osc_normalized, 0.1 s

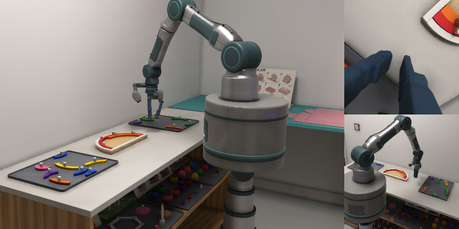R 465 -388 850, 0 1 -100, 99 16 0, 18. Base. Camera 133 1584 1332, 11 -97 -23, -99 -12 2

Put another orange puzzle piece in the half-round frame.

[-0.116, -0.118, -0.004, -0.004, -0.006, -0.162, 0.59, 0.000, 0.000, 0.000]
